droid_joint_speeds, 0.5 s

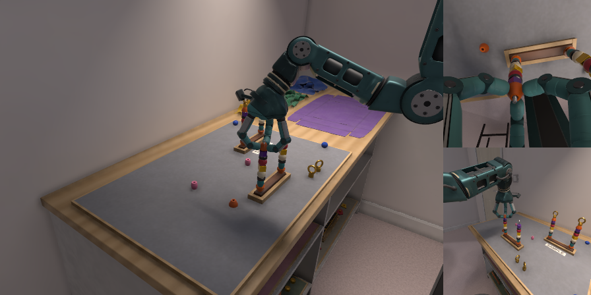R joints -9 -6 116 25 -80 141, 380 94 156, 0 0 -100, -64 -76 0, 19, tips 0 -20 136, 14 8 137, -15 8 137. Torso joints 836. Base. Camera 52 737 510, 52 -73 -44, -81 -59 2

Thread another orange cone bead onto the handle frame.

[-0.05, 0.05, 0.09, -0.05, -0.09, 0.12, 0.83, 0.000, -0.014, 0.003, 0.016, 0.013, 0.006, -0.015, 0.012, 0.006, 0.000, 0.000, 0.000, 0.000]
